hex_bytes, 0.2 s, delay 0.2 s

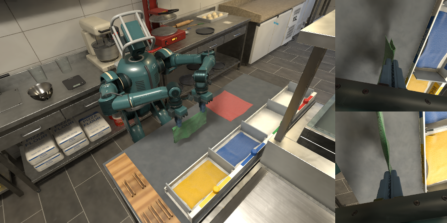R -4 692 689, 6 99 -9, 64 -11 -76, 2. L 134 691 791, 6 100 -7, 63 -9 -77, 2. Base. Camera 876, -6 65 75, 100 9 0

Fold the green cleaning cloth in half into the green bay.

800800800800800800F49800800800800800800F337FA9B3800
